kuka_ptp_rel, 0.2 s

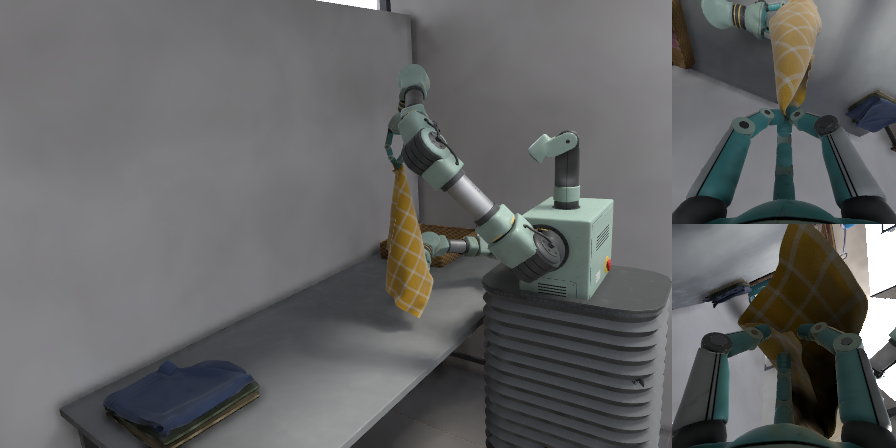R joints 59 25 -63 91 -64 55 61, 477 99 946, -18 98 -12, -62 -2 78, 36, tips 0 -26 146, 22 13 147, -23 13 147. L joints 140 21 -87 67 -124 147 136, 468 131 1315, 31 -5 -95, -75 60 -28, 0, tips 0 9 149, 4 -5 146, -5 -2 146. Torso joints 269. Base. Camera -322 1380 1492, 63 -74 -24, -77 -63 -8

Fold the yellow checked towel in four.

R: PTP_REL {A1 -0.12, A2 0.16, A3 -0.04, A4 0.45, A5 -0.07, A6 -0.28, A7 0.28}
R: GRIP(26.3)
R: SET_thumb({thumb_x 0.0, thumb_y 2.6, thumb_z 0.0})
R: SET_index({index_x -1.6, index_y -1.8, index_z 0.0})
R: SET_middle({middle_x 2.2, middle_y -1.4, middle_z 0.0})
L: GRIP(54.4)
